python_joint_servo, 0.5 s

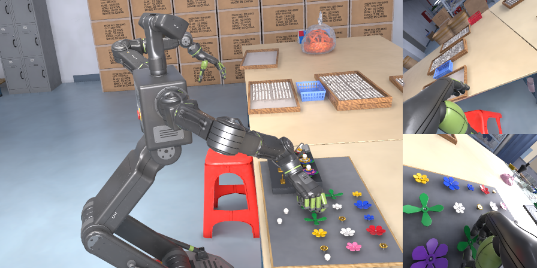R joints 96 77 -124 114 -138 75 -66, 406 -457 9, -1 0 -100, 48 -88 0, 14, tips 17 26 106, 17 68 108, 6 43 74, -10 40 66, -21 39 59. L joints 60 121 -49 124 104 -57 11, 314 455 254, 0 0 -100, -100 0 0, 96, tips 15 12 123, 21 -106 124, 4 -106 125, -13 -107 122, -28 -104 102. Torso joints 346. Base. Camera -153 -1725 815, 17 92 -35, 97 -21 -9
right.servo_j([1.675, 1.339, -2.163, 1.989, -2.413, 1.314, -1.154])
right.gripper.move(0.014)
right.move_thumb(0.017, 0.026, 0.106)
right.move_index(0.017, 0.068, 0.108)
right.move_middle(0.006, 0.043, 0.074)
right.move_ring(-0.010, 0.040, 0.066)
right.move_little(-0.021, 0.039, 0.059)
left.servo_j([1.039, 2.106, -0.849, 2.164, 1.812, -0.991, 0.196])
left.gripper.move(0.096)
left.move_thumb(0.015, 0.012, 0.123)
left.move_index(0.021, -0.106, 0.124)
left.move_middle(0.004, -0.106, 0.125)
left.move_ring(-0.013, -0.107, 0.122)
left.move_little(-0.028, -0.104, 0.102)
torso.move(0.346)
base.move(0.000, 0.000, 0.000)

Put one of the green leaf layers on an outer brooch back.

right.gripper.move(0.005)
right.move_thumb(0.018, 0.031, 0.106)
right.move_index(0.018, 0.059, 0.108)
right.move_middle(0.006, 0.043, 0.075)
right.move_ring(-0.010, 0.040, 0.065)
